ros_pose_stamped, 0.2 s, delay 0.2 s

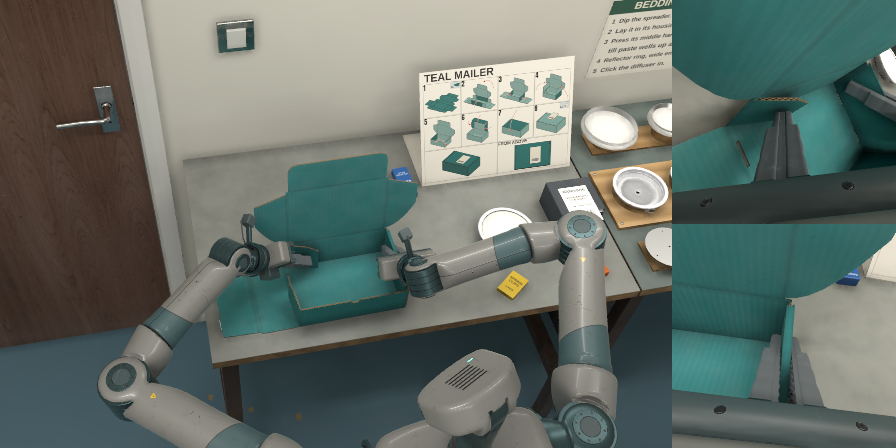R 683 -66 43, 77 1 -64, 1 -100 0, 9. L 683 140 51, 29 -70 -65, -28 -71 64, 0. Base. Camera -414 402 1623, 60 -18 -78, -23 -97 5
right_pose: {position: {x: 0.6830, y: -0.0664, z: 0.0434}, orientation: {x: -0.905, y: -0.004, z: -0.425, w: 0.004}}
right_gripper: {position: 0.0089}
left_pose: {position: {x: 0.6831, y: 0.1398, z: 0.0508}, orientation: {x: 0.905, y: -0.073, z: 0.192, w: 0.371}}
left_gripper: {position: 0.0000}
base: {forward: 0.0000, left: 0.0000, turn_left: 0.000}

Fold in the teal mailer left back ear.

right_pose: {position: {x: 0.6834, y: -0.0663, z: 0.0426}, orientation: {x: -0.906, y: -0.006, z: -0.424, w: 0.006}}
right_gripper: {position: 0.0050}
left_pose: {position: {x: 0.6552, y: 0.1534, z: 0.0506}, orientation: {x: 0.914, y: -0.054, z: 0.144, w: 0.376}}
base: {forward: 0.0001, left: 0.0001, turn_left: 0.000}
